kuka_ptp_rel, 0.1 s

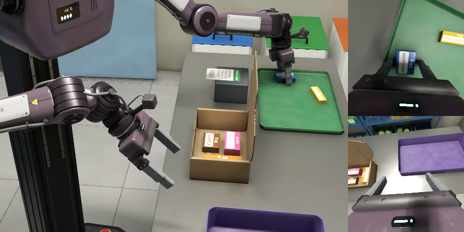R joints 26 49 -42 123 -47 -42 80, 491 -77 229, 59 39 -71, 55 -83 0, 110. L joints 27 31 71 41 27 -65 -51, 312 759 24, 14 16 -98, 77 -64 1, 73. Torso joints 890. Base. Camera 1061 -741 944, -54 63 -56, 76 65 0

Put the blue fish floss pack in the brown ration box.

L: PTP_REL {A1 0.15, A2 0.26, A3 -0.05, A4 -0.56, A5 -0.14, A6 0.25, A7 0.17}
